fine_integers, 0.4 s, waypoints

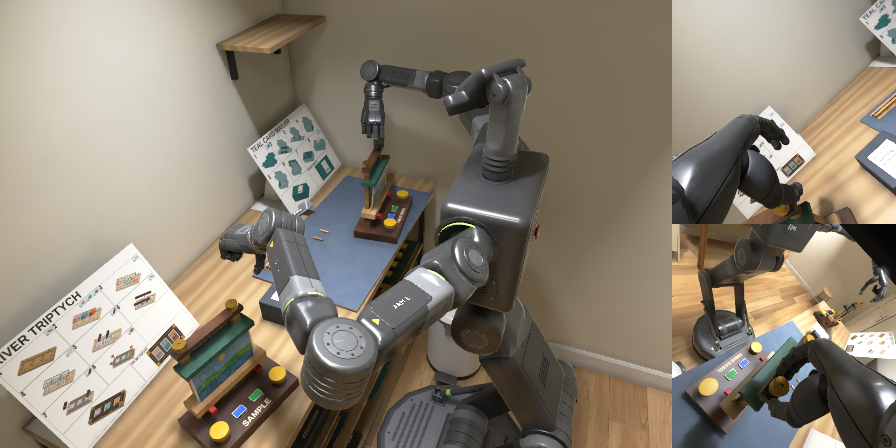R 447 -447 1120, 0 0 -100, -39 92 0, 33, tips 15 22 124, 24 70 125, 6 71 126, -10 40 66, -21 39 60. L 458 285 1176, 26 -5 -96, -94 20 -26, 55, tips 15 -12 124, 24 -82 125, 7 -82 125, -10 -40 66, -22 -39 60. Base. Camera -129 891 1860, 40 -70 -59, -89 -45 -7
44707,-44709,112012,-6173,30769,6,3301,1519,2236,12418,2396,7006,12542,646,7068,12568,-964,4025,6580,-2141,3917,5964,45786,28496,117590,-18651,22943,-3043,5488,1496,-1204,12425,2350,-8173,12517,676,-8211,12475,-1007,-4004,6608,-2169,-3893,5959,0,0,0

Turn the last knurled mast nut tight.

44542,-44773,112003,-4344,31142,-49,645,1611,3598,12228,2294,6172,12455,648,6156,12373,-964,4025,6280,-2093,3917,5657,45771,28487,117596,-18646,22938,-3063,5524,1483,-1216,12426,2348,-8192,12518,672,-8283,12476,-1010,-4009,6606,-2145,-3892,5970,-1,4,2
